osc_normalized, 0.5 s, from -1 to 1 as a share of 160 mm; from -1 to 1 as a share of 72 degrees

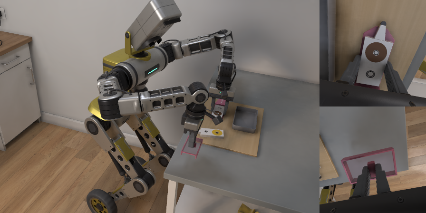R 470 -262 88, 0 0 -100, 24 -97 0, 13. L 424 98 27, -1 -1 -100, -97 -23 1, 47. Base. Camera 854 -1129 818, -44 72 -53, 84 55 5

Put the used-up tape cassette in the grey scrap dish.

[0.000, 0.000, 0.000, 0.000, 0.000, 0.000, 0.99, 0.248, 0.055, 0.325, 0.000, -0.001, 0.008, 0.33, 0.000, 0.000, 0.000]
